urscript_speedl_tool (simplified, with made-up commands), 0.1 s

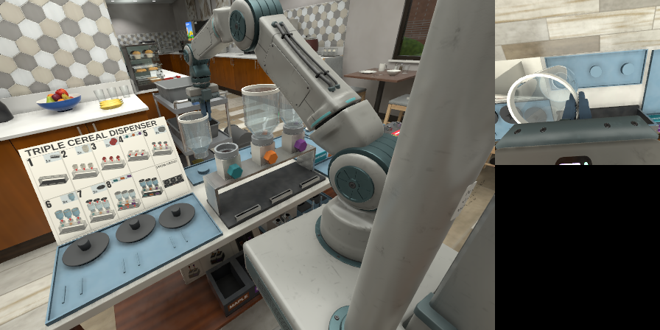R -179 269 850, 0 100 0, 84 0 54, 5. Base. Camera 502, -4 50 86, 100 7 0

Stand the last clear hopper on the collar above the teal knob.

speedl(in_tool([-0.032, -0.001, -0.189, 0.00, 0.00, 0.00]), a=5)
rq_move(255)
set_base([0.000, 0.000, 0.00])
